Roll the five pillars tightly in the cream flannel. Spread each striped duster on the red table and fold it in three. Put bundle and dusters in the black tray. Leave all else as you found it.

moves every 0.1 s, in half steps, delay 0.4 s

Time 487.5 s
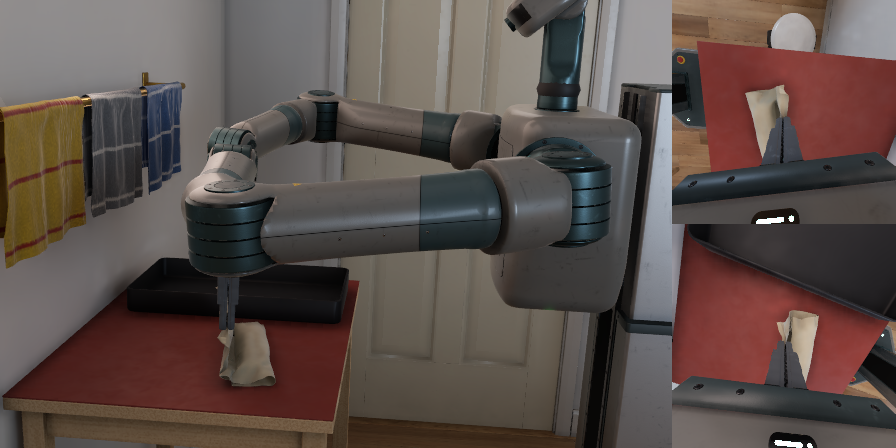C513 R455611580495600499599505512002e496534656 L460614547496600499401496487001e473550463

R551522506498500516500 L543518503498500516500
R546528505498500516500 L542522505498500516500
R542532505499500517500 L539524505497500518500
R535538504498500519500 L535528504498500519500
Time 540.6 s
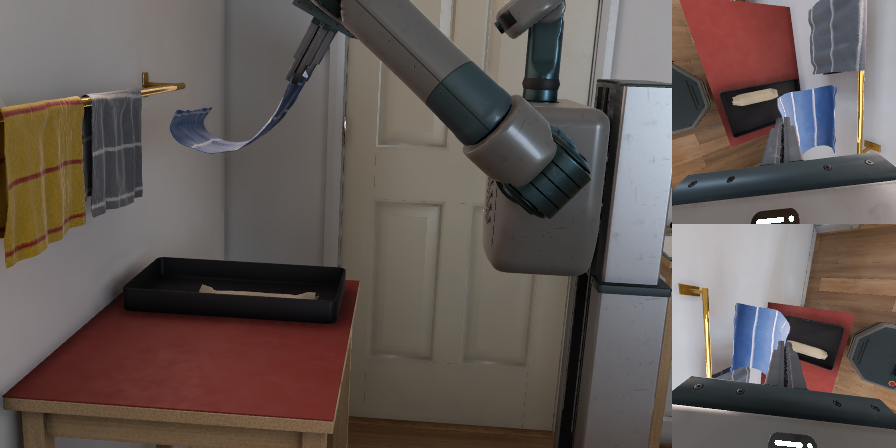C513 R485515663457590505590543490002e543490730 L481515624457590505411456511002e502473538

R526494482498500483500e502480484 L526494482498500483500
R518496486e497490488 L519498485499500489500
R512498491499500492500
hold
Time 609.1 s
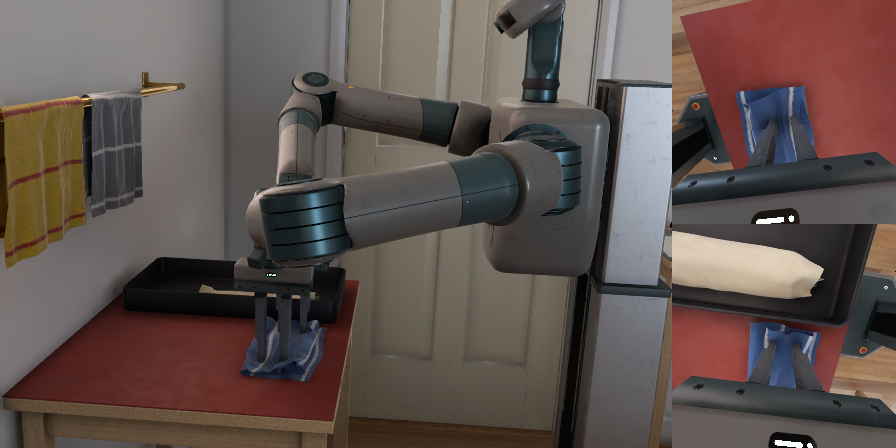C513 R484632593500600500599500488030e491526668 L478633557500600500401500512026e494551476

R493502502500500500506 L496500502500500500504
R493500502500500500500 L496500502
L496500502
R496502502
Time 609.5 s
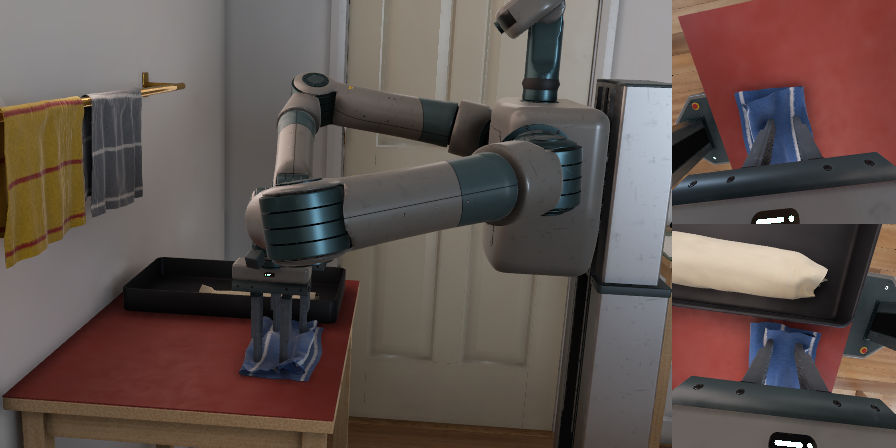C513 R483632593500600500599500488039e491527668 L477633557500600500401500512034e493551476

hold
hold
hold
hold
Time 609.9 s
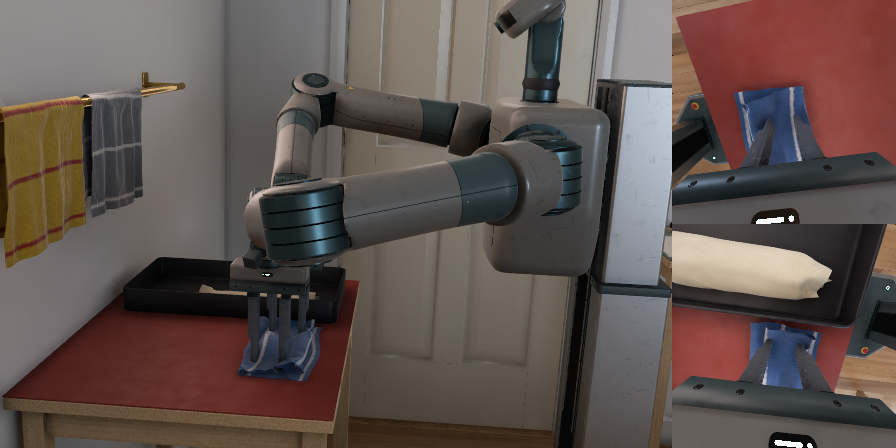C513 R482632593500600500599500488045e491527668 L476633557500600500401500512037e493551476

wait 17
R500492503 L502494501
R500484503 L500486503
R496472502 L499474502
R494466501500500500496 L496466499500500500497
R483470499500500497500 L489468494
R474480498 L483478489500500497500
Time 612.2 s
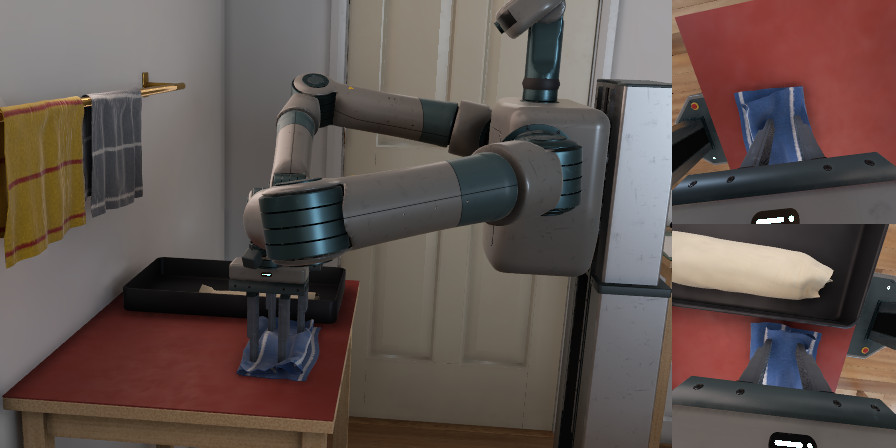C513 R482632593500600500599500488045e491527669 L476633557500600500401500512038e493551476

R465490496499500494500 L477490487499500494500
R464500495 L475502486499500494500
R471514498500500497500 L483514489
R483526499498500499497 L489524494
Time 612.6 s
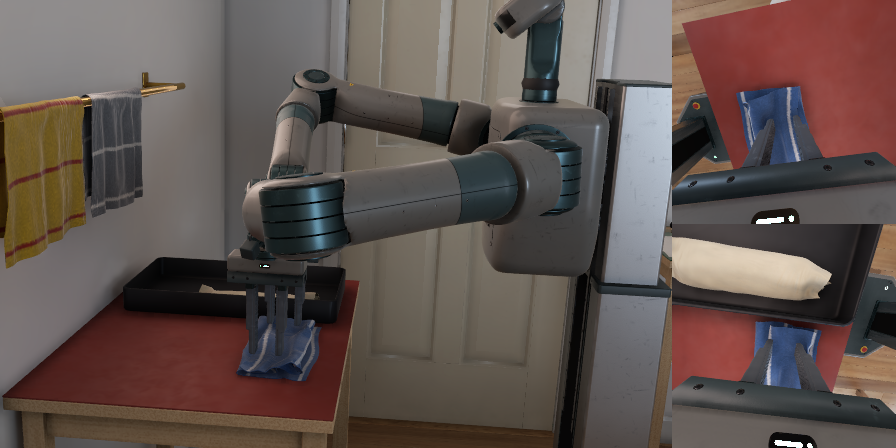C513 R480628593500600500599500488041e492525669 L475628557500600500401500512035e493548476

R494528501500500500497 L497526498
R499524502e498514493 L500524500
R502516501
hold
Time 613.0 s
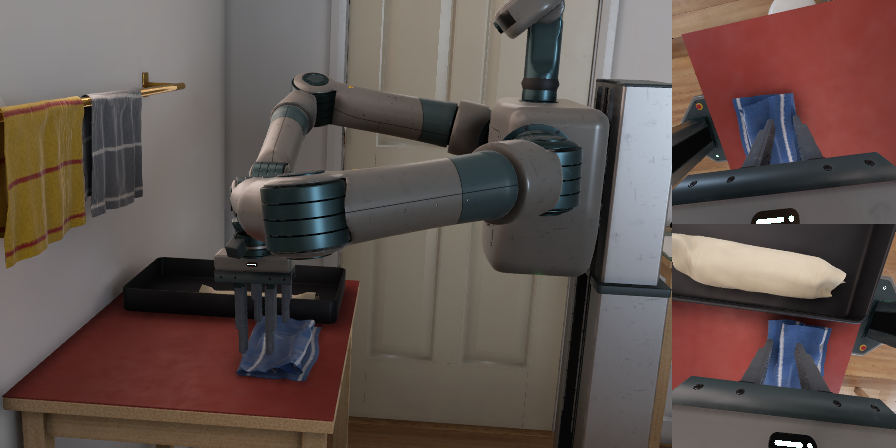C513 R474628592503600500599497488041e491527669 L471628555503600500401503512035e494548475

hold
hold
hold
hold
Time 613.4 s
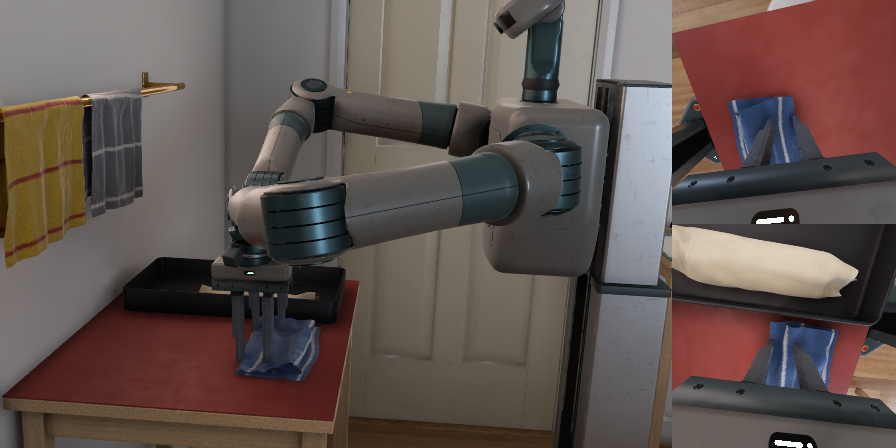C513 R473632592503600500599497488038e491530667 L470631555503600500401503512035e494550475

hold
hold
L502500501
R502502501 L502502501
R502504501 L502504501
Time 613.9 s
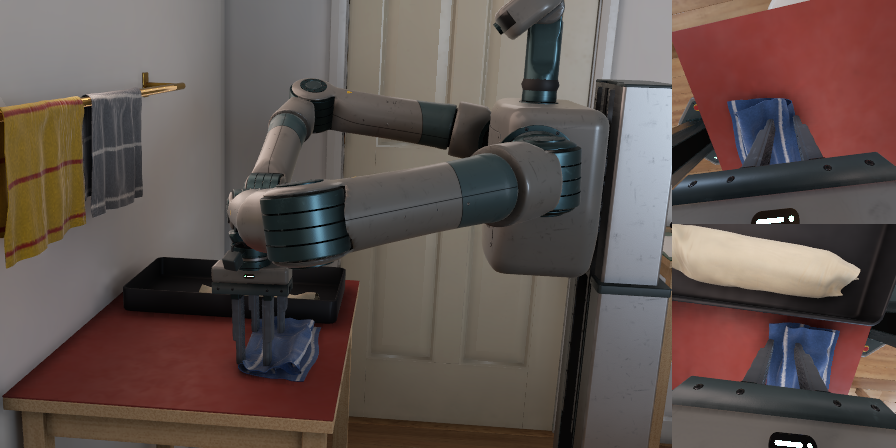C513 R473632592503600500599497488038e491530667 L470633554503600500401503512035e494551475

R502506501 L502506501
R502508501
hold
R502506501
hold
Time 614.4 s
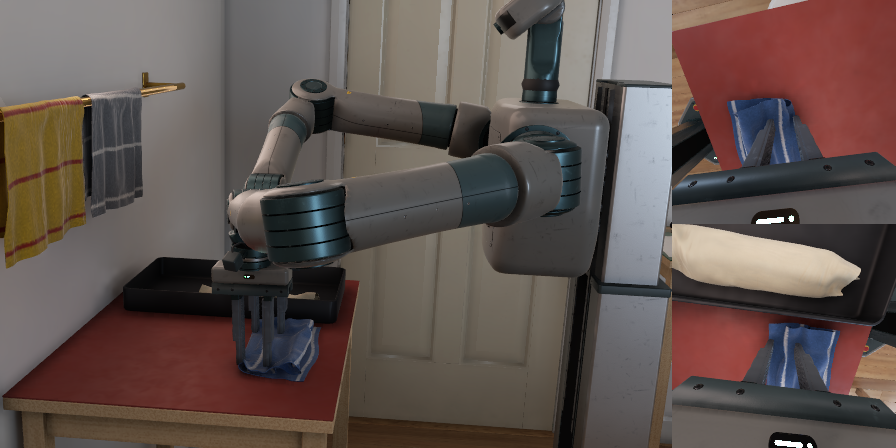C513 R473633592503600500599497488038e491530667 L470633554503600500401503512035e494551475

hold
R503506502498500499496 L503504502498500499496
R504506501 L504504501
R507504501498500499492 L506504502500500500493
R509504502 L507504501
R509504502500500500496 L508504499500500500497
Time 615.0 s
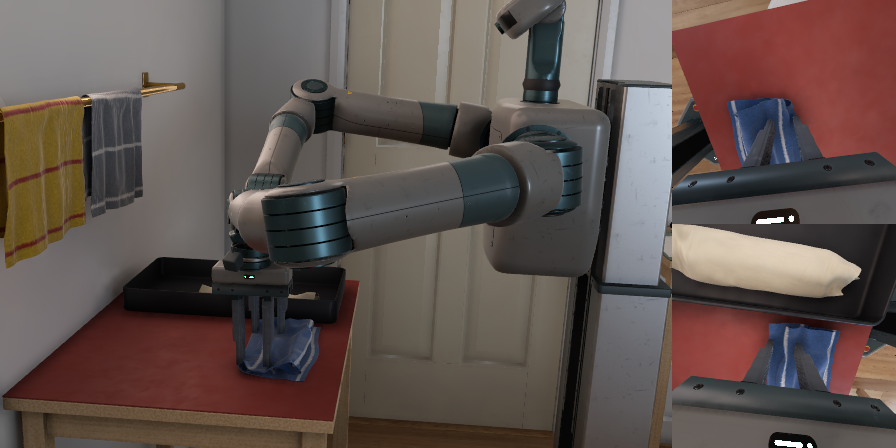C513 R473633592502600500599498488038e491530667 L470633554503600500401503512035e494551475

R512504501 L510504500
R512504501500500500496 L510504500500500497495
L510504500
R509504502501500498495 L510504500500500500496
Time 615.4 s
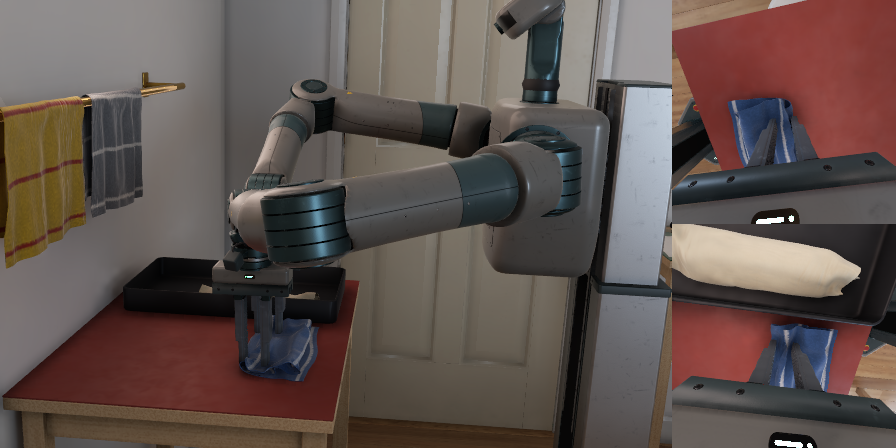C513 R473633592503600499599497488029e491530668 L470633554503600499401503512026e494551475

R509506502
R509506502501500498496 L508506499500500500495
R512504501 L508506499
R512504501500500500496 L510506500498500499497
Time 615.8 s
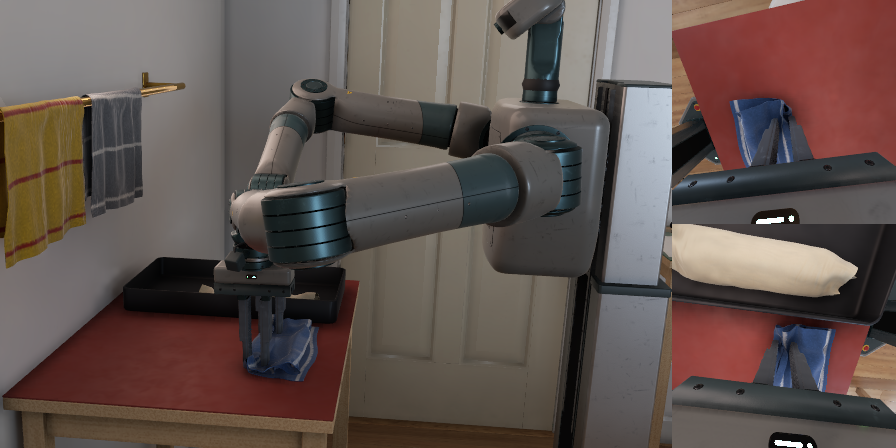C513 R475633592502600499599497488017e491530668 L471633554503600500401503512016e494551475

R512506501 L511504499
R510506503500500500495 L511504499
R510506503500500500495 L511506499498500499495
R513504503 L511506499
